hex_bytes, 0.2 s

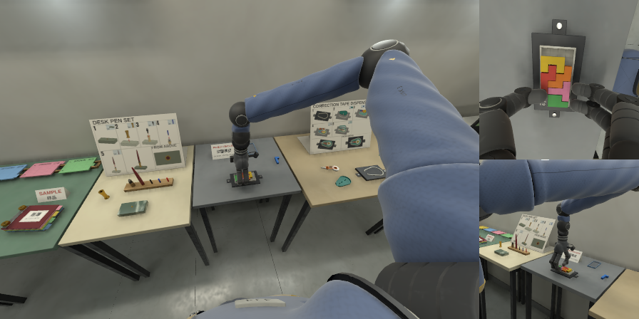R 4 637 544, 0 100 0, 17 0 -99, 38, tips 0 -31 158, 15 30 161, -15 30 160. Camera 1444, 0 68 73, 100 0 0

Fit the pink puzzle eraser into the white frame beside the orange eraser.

8417E37507F8819870D2980084E7FE8007AF7FC8007BE7F4
